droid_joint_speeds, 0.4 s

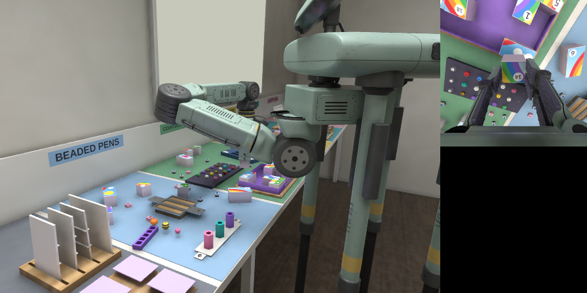R joints 14 108 76 126 67 91 50, 285 -360 128, 0 1 -100, 21 98 1, 39. Torso joints 618. Base. Camera 505 747 460, -11 -96 -26, -99 11 1

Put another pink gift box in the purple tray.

[0.72, 0.06, 0.13, -0.23, 0.02, -0.04, 0.04, 0.70, 0.001, 0.000, 0.000, 0.000]
